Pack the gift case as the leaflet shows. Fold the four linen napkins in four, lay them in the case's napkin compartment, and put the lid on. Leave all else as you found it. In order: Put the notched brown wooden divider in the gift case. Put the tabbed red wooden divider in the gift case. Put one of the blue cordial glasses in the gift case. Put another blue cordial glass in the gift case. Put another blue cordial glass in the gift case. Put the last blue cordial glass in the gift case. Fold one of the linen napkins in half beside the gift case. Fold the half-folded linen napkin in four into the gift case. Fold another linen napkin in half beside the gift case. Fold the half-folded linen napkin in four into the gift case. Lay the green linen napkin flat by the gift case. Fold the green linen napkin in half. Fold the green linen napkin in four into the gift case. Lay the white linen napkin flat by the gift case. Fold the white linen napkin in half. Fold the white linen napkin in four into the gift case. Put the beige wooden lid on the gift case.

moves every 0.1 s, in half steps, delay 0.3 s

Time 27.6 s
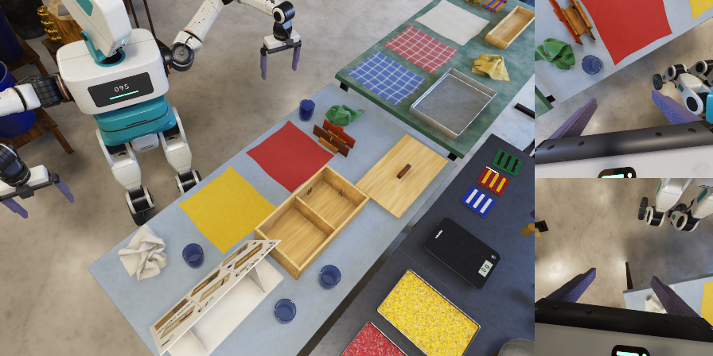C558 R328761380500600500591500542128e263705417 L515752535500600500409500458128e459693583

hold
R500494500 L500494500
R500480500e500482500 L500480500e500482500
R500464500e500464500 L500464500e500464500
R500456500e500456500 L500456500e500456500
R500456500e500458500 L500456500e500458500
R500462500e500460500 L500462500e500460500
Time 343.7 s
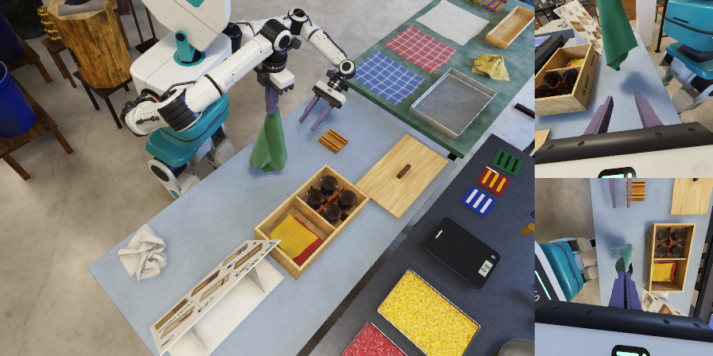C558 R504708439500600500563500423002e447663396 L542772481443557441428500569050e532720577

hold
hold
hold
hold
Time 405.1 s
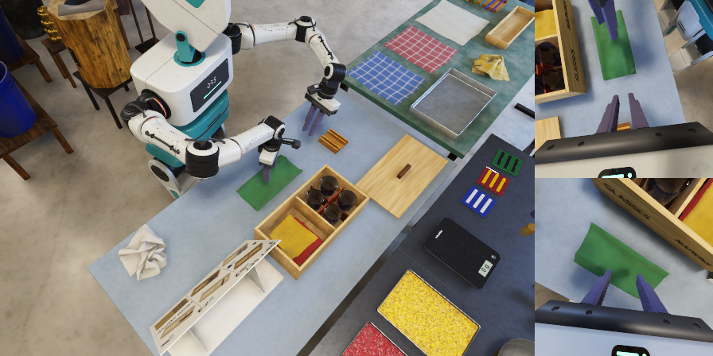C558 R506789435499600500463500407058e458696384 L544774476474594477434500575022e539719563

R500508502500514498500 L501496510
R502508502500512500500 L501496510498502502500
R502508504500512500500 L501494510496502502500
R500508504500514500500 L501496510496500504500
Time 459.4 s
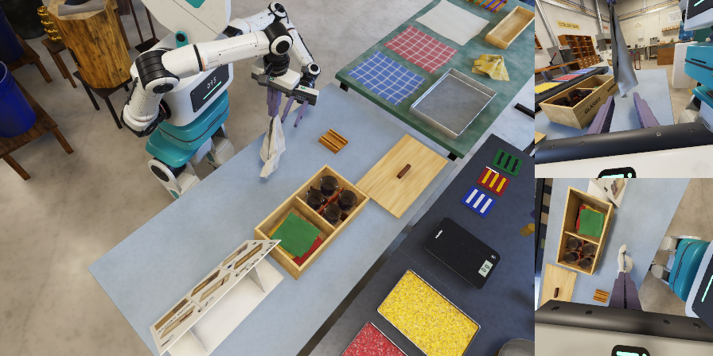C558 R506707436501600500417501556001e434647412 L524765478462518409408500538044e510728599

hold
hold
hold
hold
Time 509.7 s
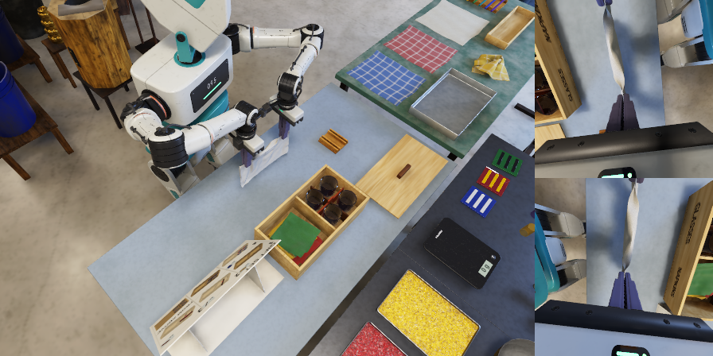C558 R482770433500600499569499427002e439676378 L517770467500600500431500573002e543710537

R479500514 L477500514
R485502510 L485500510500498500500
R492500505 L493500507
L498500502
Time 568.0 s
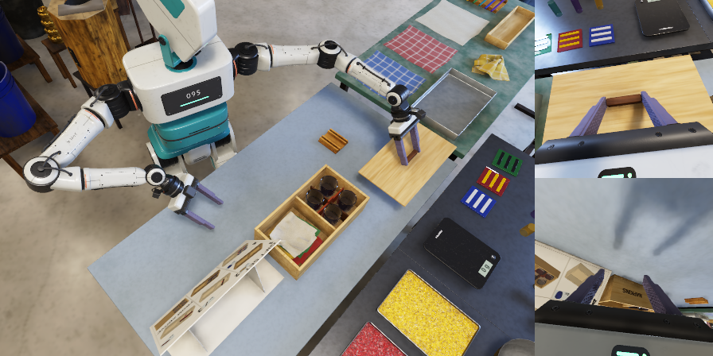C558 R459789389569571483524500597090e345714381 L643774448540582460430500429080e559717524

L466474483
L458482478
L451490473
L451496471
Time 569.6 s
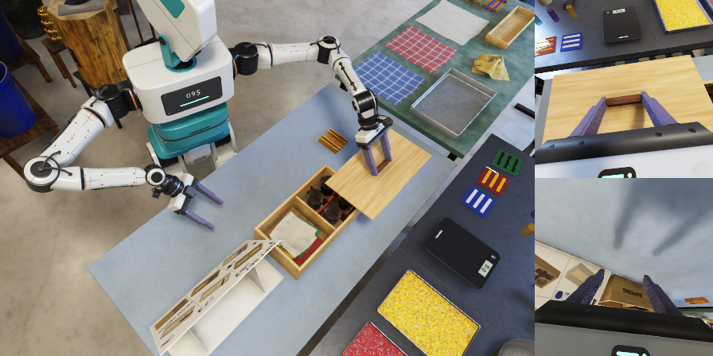C558 R459789389569571483524500597090e345714381 L605766426541582460430500429080e558716526

L449496471
L449498471500502500500
L449498471
L449498471
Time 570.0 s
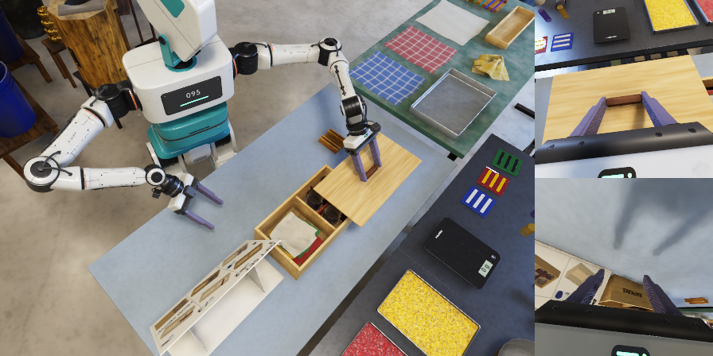C558 R459789389569571483524500597090e345714381 L594766420541582460430500429080e559715522

L449496473
L449496473
L449496471
L449498471
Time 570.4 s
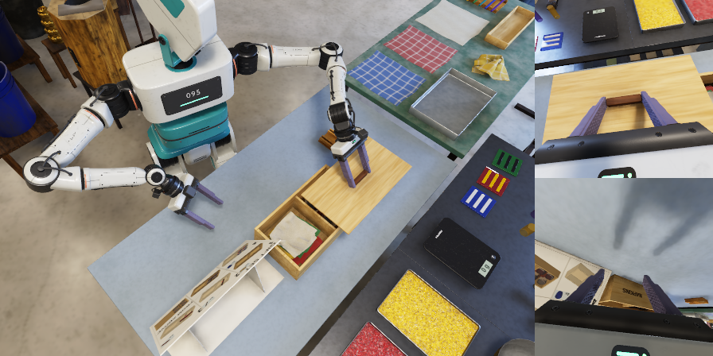C558 R459789389569571483524500597090e345714381 L584766413541582460430500429080e560715516

L449498471
L449496471e498498458
L449496471e498494460
L449498471e495496456
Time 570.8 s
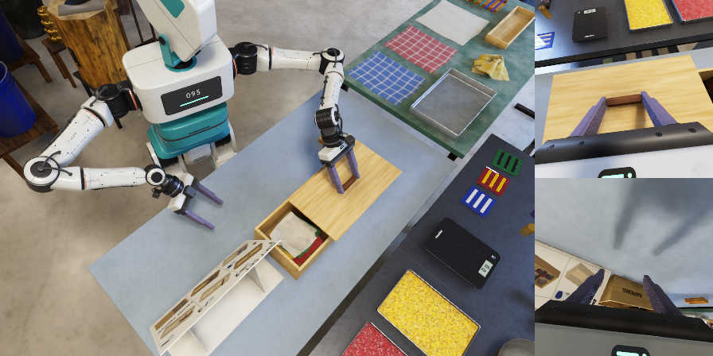C558 R459789389569571483524500597090e345714381 L572766407541582460430500429080e560716508

L451500471e493500454
L451498469e493500456
L452502467e491502455
L454504465e489502451
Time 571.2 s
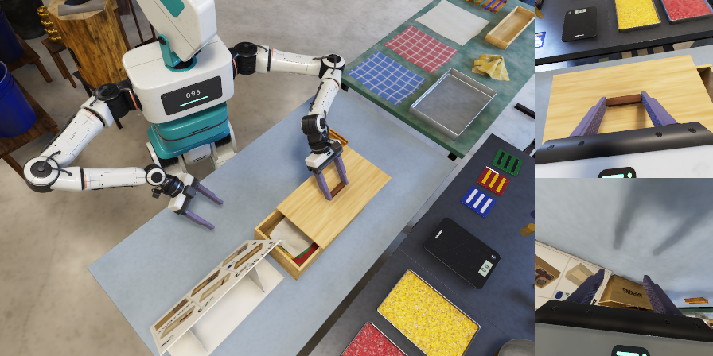C558 R459789389569571483524500597090e345714381 L562766400541582460430500429080e559716498

L456504462
L458504464
L467512471
L478518480
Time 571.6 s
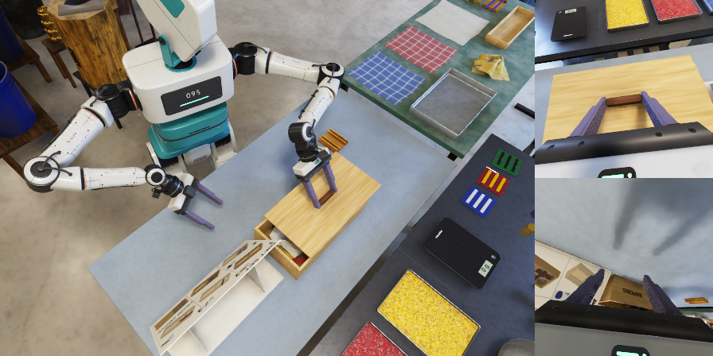C558 R459789389569571483524500597090e345714381 L552767392540582460430500429080e557716487

L487520489
L491516495
hold
L500500500
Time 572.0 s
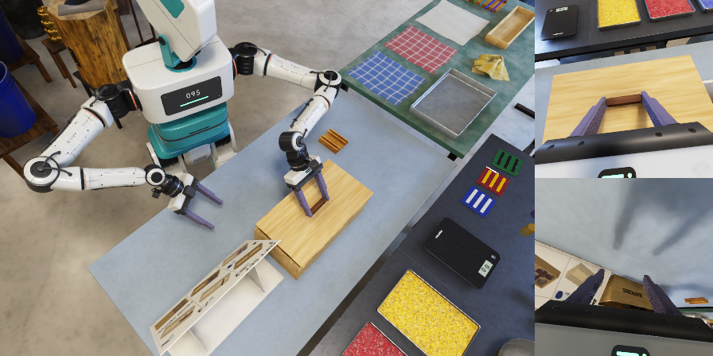C558 R459789389569571483524500597090e345714381 L546771388540582460429500429080e554718481

hold
hold
hold
hold
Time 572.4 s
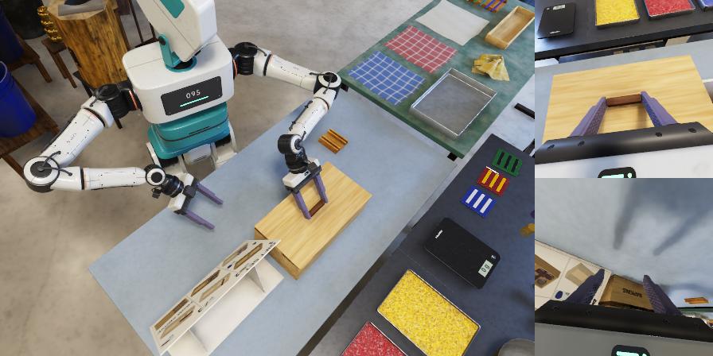C558 R459789389569571483524500597090e345714381 L546773387540582459429500429080e554719481

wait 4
L498498502
hold
L498500502500498498500
L500502504
L498504504
L500504502
L500504502
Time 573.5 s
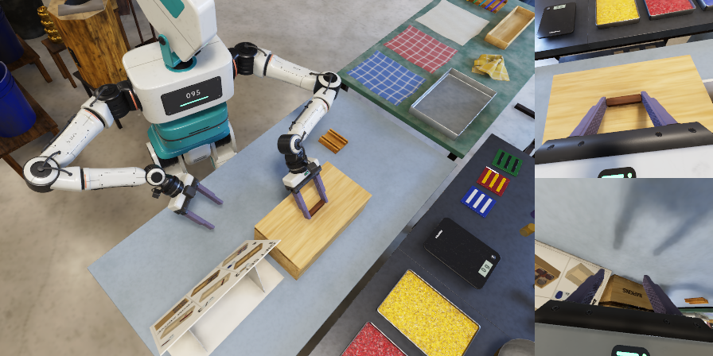C558 R459789389569571483524500597090e345714381 L546773388541582460430500429080e554719481

L500504502
L498502500
L498502500
L498504500
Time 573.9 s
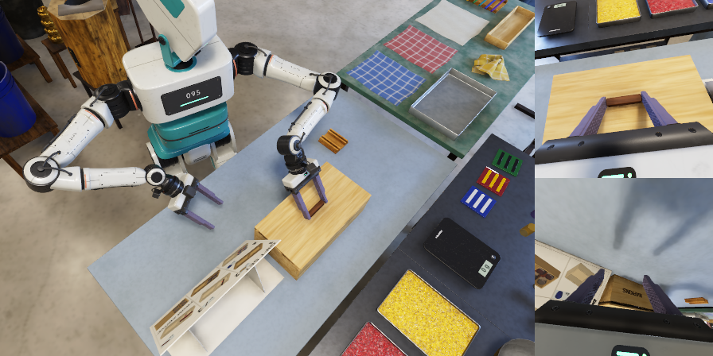C558 R459789389569571483524500597090e345714381 L546775388541582460430500429080e554720481

L500506500
L500504500
L498504500
L498504502
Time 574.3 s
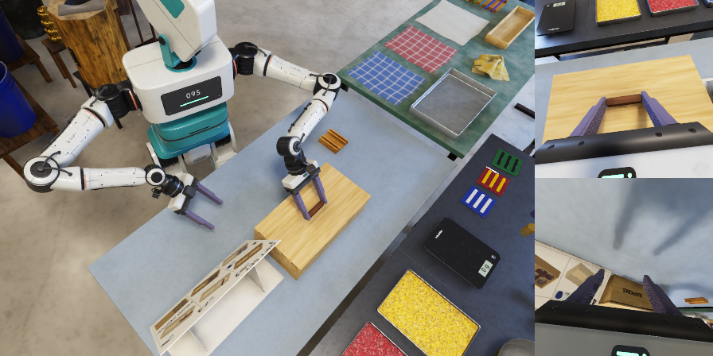C558 R459789389569571483524500597090e345714381 L546776388541582460430500429080e554721481

L500506502
hold
L500498500500500500500
hold
hold
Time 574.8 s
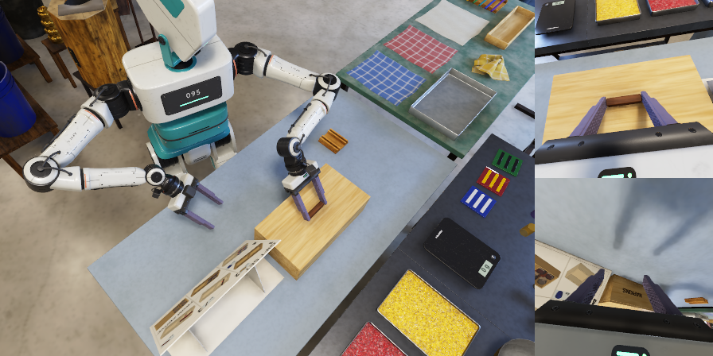C558 R459789389569571483524500597090e345714381 L546777388541582459430500429080e554721481

hold
hold
hold
L500498502
hold
hold
hold
hold
L500500500500500500526
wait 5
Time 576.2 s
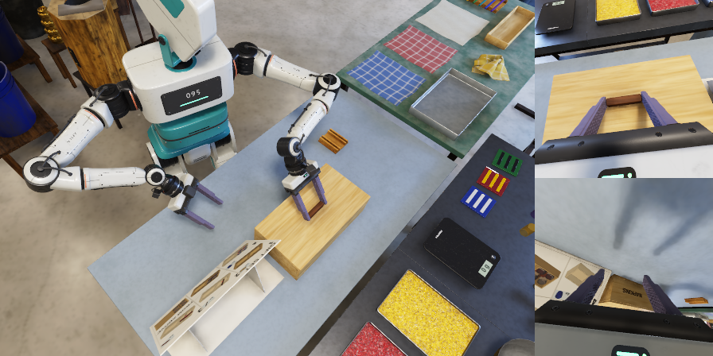C558 R459789389569571483524500597090e345714381 L546777388541582459430500429080e554721482

hold
hold
L494492505
L491480509
L487468513
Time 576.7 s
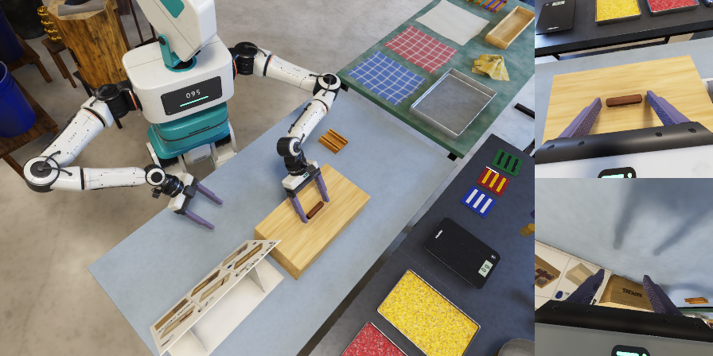C558 R459789389569571483524500597090e345714381 L546777388541582459430500429106e554721482

L484464518
L482462524502500500500
L483464532502502502500
L488472541502504502500
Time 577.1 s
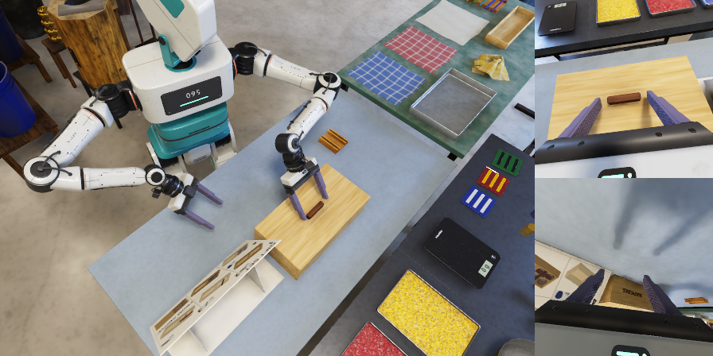C558 R459789389569571483524500597090e345714381 L544772390541582459430500429106e555719482

L493480551504506504500
L494486555507506505500
L494488557507506505500
L494490557506508503500e511486547
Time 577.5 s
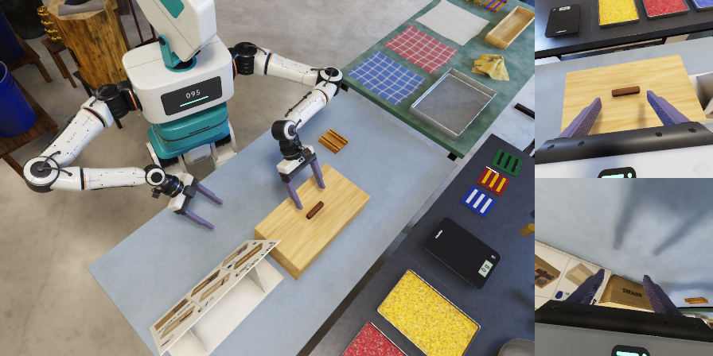C558 R459789389569571484524500597090e345714381 L541765398539582459428500430106e557716488

L496490557506508503500
L496490559506508503500
L496490559507506505500
L494488559507506505500
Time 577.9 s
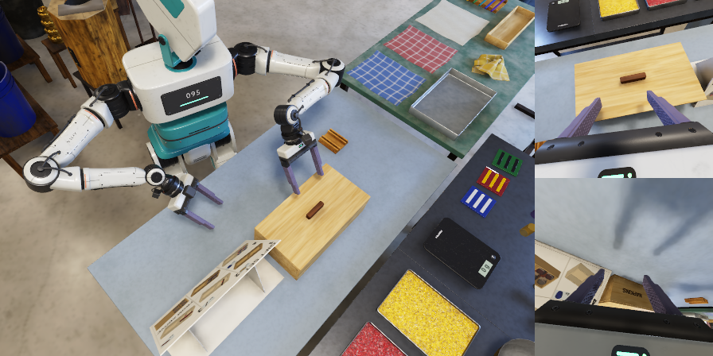C558 R459789389569571484524500597090e345714381 L539762411534585461424500434106e559714499

L494488557506508503500
L496490557504508504500
L496490557505506506500
L495490553506506503500
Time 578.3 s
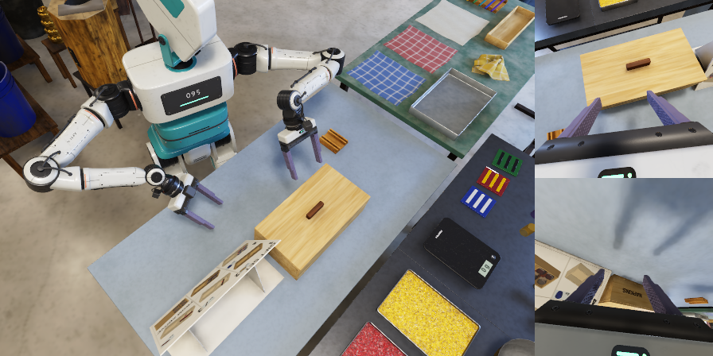C558 R459789389569571484524500597090e345714381 L538760424529588463421501439106e560713511

L497492545506506503500
L497494532
L498496524502502502500
L499498512
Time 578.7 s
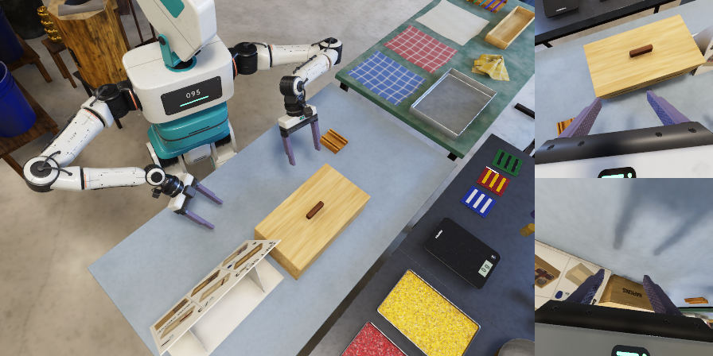C558 R459789389569571484524500597090e345714381 L537757435525590464418501443106e559712523

hold
hold
hold
hold
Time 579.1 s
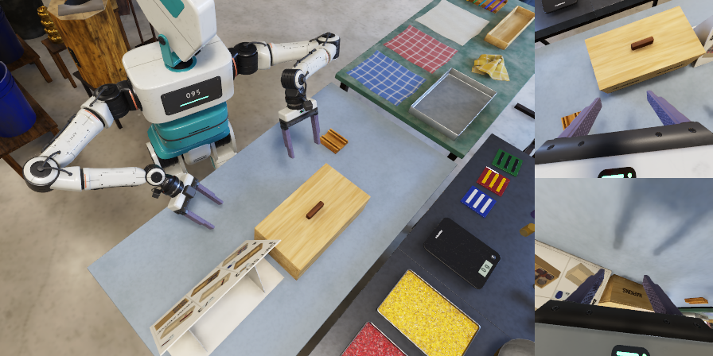C558 R459789389569571483524500597090e345714381 L537757440524591465417500444106e558712526

hold
hold
hold
hold
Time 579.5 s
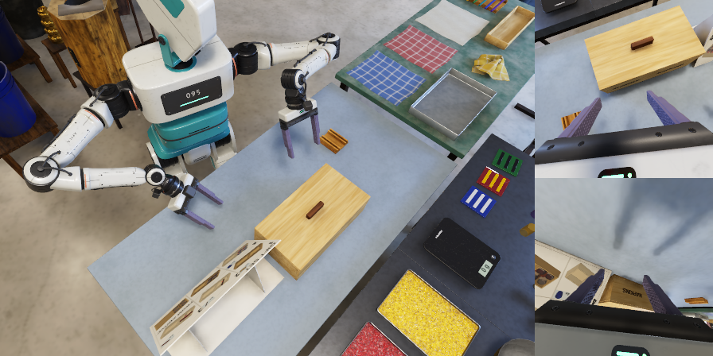C558 R459789389569571483524500597090e345714381 L537757440524591465417500444106e558712526

hold
hold
hold
hold
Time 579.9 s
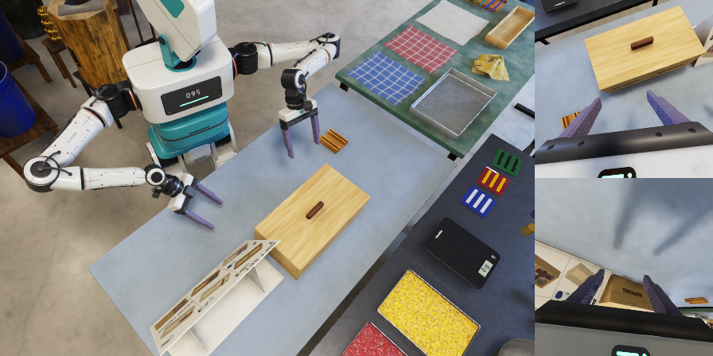C558 R459789389569571483524500597090e345714381 L537757440524591465417500444106e558712526

done
